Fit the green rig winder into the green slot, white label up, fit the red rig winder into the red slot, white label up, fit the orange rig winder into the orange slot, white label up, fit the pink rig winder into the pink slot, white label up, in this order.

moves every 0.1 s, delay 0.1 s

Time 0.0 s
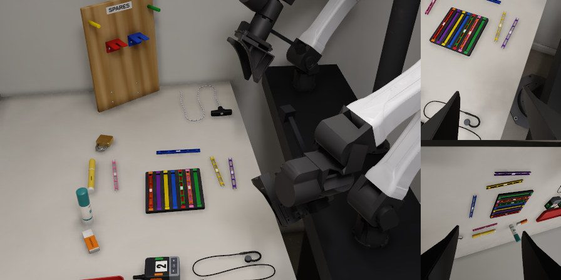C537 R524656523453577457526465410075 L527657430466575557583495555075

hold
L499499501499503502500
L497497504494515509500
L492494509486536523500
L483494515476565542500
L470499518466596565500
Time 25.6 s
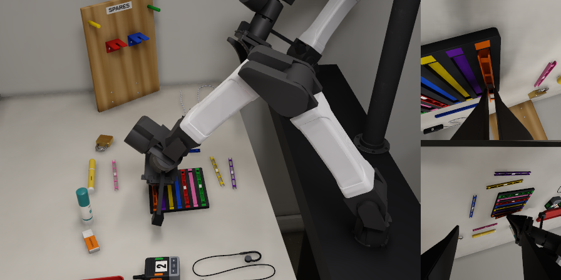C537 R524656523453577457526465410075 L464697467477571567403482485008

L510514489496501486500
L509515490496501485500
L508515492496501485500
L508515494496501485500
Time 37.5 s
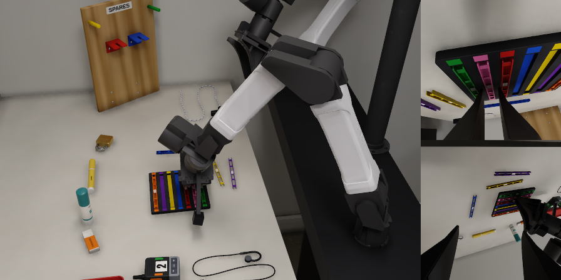C537 R524656523453577457526465410075 L488698468487574566401496486018

L510441474502504499500
L508437464502504500500
L506440458503503501500
L506449457502503501500
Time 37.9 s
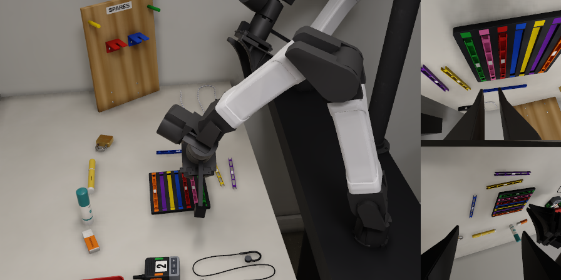C537 R524656523453577457526465410075 L489685461488574567401496487018

L506458460502503501527
L501466467502502502500
L495470474502500504500
L492474484503500505500
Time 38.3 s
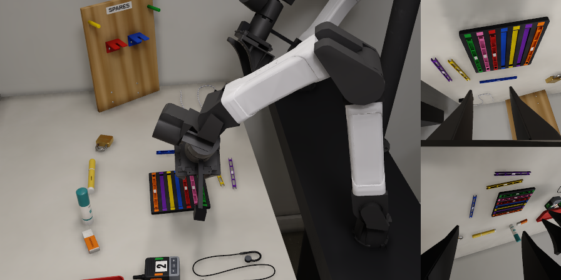C537 R524656523453577457526465410075 L489675449487573567401495486045

hold
hold
hold
L496485501502501504500
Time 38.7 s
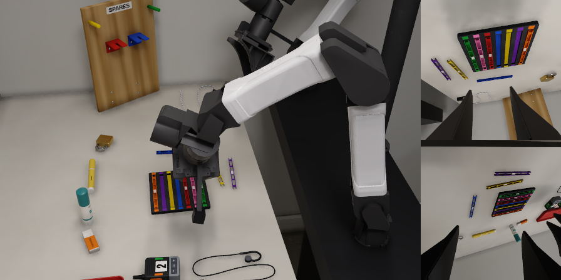C537 R524656523453577457526465410075 L488673446486573567401494485045

L495485501
hold
hold
hold
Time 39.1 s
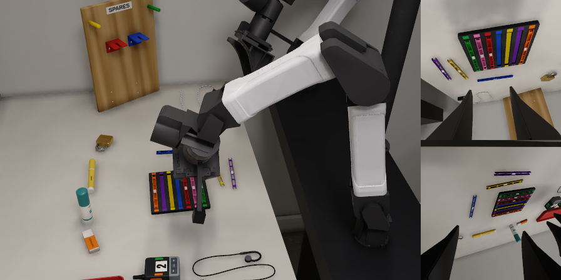C537 R524656523453577457526465410075 L488673446486573567401494485045

hold
hold
hold
hold
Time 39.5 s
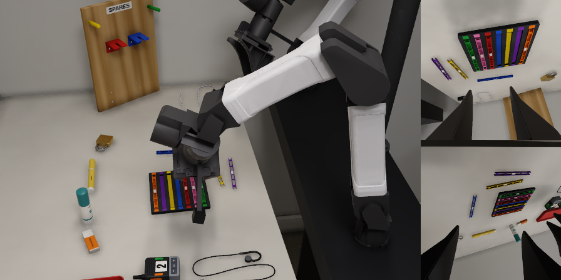C537 R524656523453577457526465410075 L488673446486573567401494485045

done
